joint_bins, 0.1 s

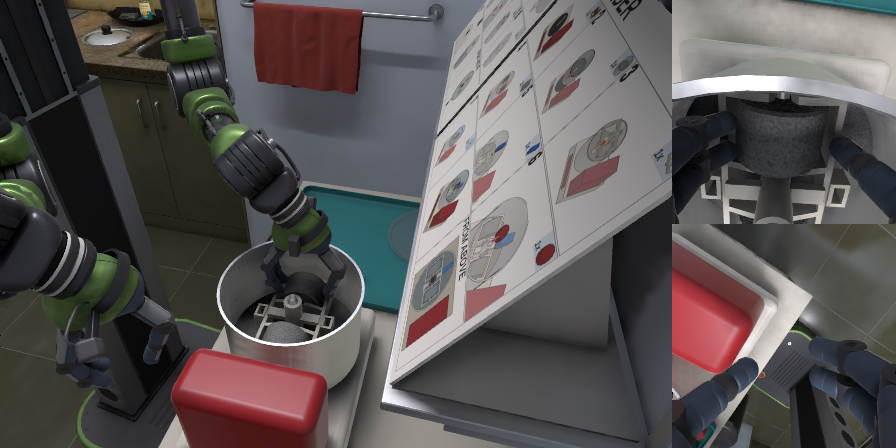R joints 38 -4 127 43 -110 118, 386 -367 1082, 0 0 -100, -71 -71 0, 35, tips 0 -27 145, 12 25 146, -12 25 146. L joints -44 11 89 -32 -75 -127, 478 -86 966, 0 0 -100, 99 14 0, 65, tips 0 41 145, 12 -41 146, -12 -41 146. Torso joints 784. Base. Camera 729 -591 1556, -28 72 -63, 93 36 0

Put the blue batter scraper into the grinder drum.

128 128 128 128 128 128 71 128 128 128 128 128 128 128 128 128 128 128 133 129 123 125 141 128 129 129 128 127 128 128 127 128 128 128 128 128
